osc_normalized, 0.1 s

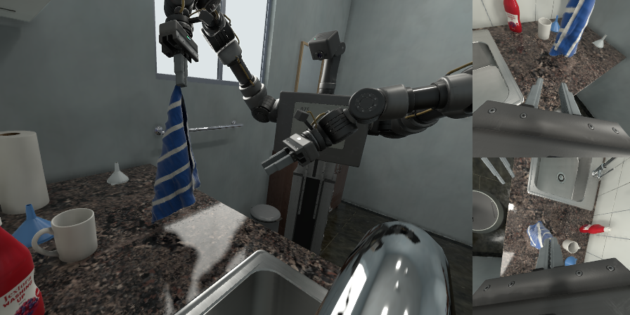R 632 -285 407, 28 27 -92, 94 12 32, 2. L 544 -65 204, 43 -69 -57, -85 -53 0, 33. Camera 1088 99 396, -86 -41 -29, -45 89 7

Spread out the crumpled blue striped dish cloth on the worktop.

[0.000, 0.000, 0.000, 0.000, 0.000, 0.000, 1.00, 0.000, 0.000, 0.000, 0.000, 0.000, 0.000, 0.40]
